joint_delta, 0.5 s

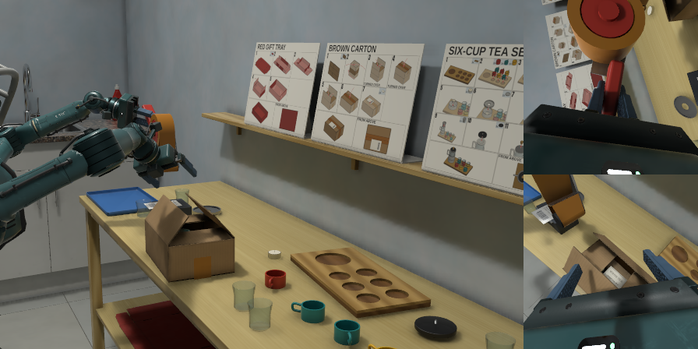R joints 117 10 -102 87 -100 47 26, 556 119 247, 61 47 -64, 77 -54 33, 110. L joints 130 80 -105 89 -57 43 -135, 560 410 370, 85 -45 -26, -5 43 -90, 22. Torso joints 264. Base. Camera 228 -1513 616, 33 92 -21, 94 -34 1

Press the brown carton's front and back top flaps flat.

R500501500502499499501500 L500502501502503497503478 B493499516
